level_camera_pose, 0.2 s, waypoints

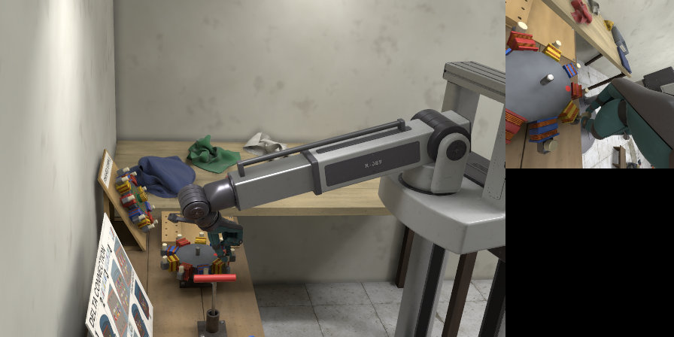R -12 885 1433, 23 97 -12, 48 0 88, 0, tips 16 42 122, 15 64 122, 7 33 70, -8 29 64, -17 31 56. Base. Camera 986, 3 40 92, 100 -7 0
R497721608523597488548500588000t500500500i500500500m500500500r500500500l500500500 B500500500

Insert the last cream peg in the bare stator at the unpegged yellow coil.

Rt503515493i502486497m501499501r500500499
